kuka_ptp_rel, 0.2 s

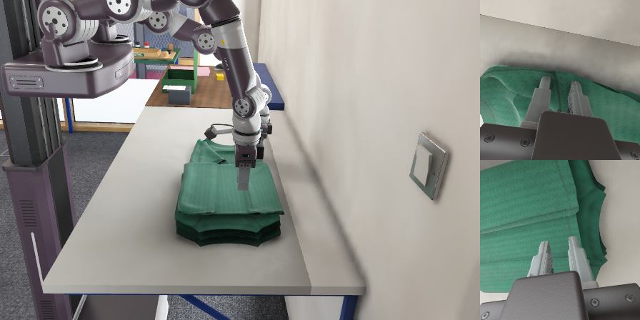R joints 14 72 -8 97 17 22 -29, 482 -265 145, -1 11 -99, -1 -99 -11, 24. L joints 2 100 0 40 0 40 -3, 571 210 26, 0 0 -100, -1 -100 0, 26. Torso joints 899. Base. Camera 406 -1199 632, 6 91 -41, 100 -5 5

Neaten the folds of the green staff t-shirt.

L: PTP_REL {A1 -0.02, A2 0.69, A3 -0.29, A4 -0.68, A5 0.00, A6 0.29, A7 0.02}
